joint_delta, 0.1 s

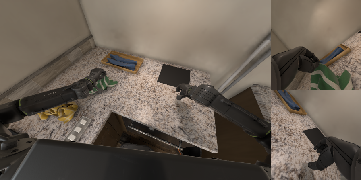R joints 28 63 -42 135 28 -76 60, 451 -227 1017, 10 0 -100, 100 0 10, 39, tips 12 14 105, 18 66 105, 3 65 105, -10 66 102, -23 68 92. L joints 35 73 -60 124 -18 -40 92, 534 257 1048, 62 -10 -78, -77 12 -63, 0, tips 14 -44 101, 19 -47 106, 3 -46 105, -10 -41 102, -23 -43 92. Torso joints 822. Base. Head 6 54. Camera 125 8 1482, 58 6 -81, 10 -100 0

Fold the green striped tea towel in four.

R500500500500500500500501t500500500i500500500m500500500r500500500l500500500 L568497497522597479429500t503477485i497520490m501509496r500500500l500500500 B500500500
